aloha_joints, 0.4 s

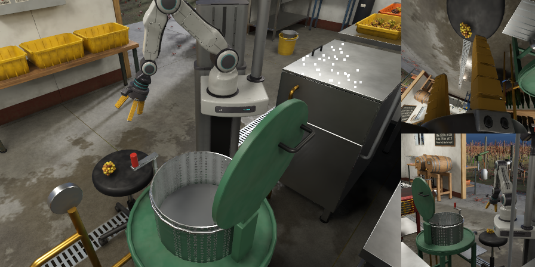R joints 75 37 129 -15 122, 172 -430 920, 12 -46 -88, 32 86 -40, 89. Torso joints 539. Camera 1229 -108 1598, -80 0 -60, 1 100 -1
[1.314, 0.654, 2.251, -0.257, 2.129, 0.88, 0.539]

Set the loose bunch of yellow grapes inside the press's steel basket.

[1.336, 0.972, 2.015, -0.325, 1.931, 0.88, 0.539]
